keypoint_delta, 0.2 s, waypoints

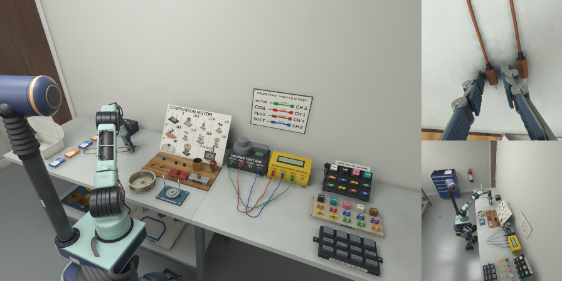R -498 885 1329, 21 98 2, -9 0 100, 29. Base. Camera 909, 0 53 85, 100 0 0

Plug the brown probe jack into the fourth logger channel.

R500502500498500528502500472 B500500500
